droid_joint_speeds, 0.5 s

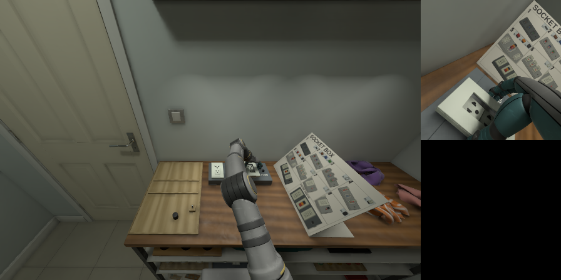R joints -24 58 -42 61 -4 63 94, 615 -88 75, 10 -2 -99, -1 -100 2, 65, tips 12 -2 105, 20 75 106, 6 75 105. Torso joints 536. Base. Camera 28 159 677, 82 0 -57, 0 -100 0

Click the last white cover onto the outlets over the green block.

[0.00, 0.04, 0.01, 0.02, 0.01, -0.06, 0.03, 0.38, 0.000, 0.000, 0.000, 0.000, 0.000, 0.000, 0.000, 0.000, 0.000, 0.000, 0.000, 0.000, 0.000]
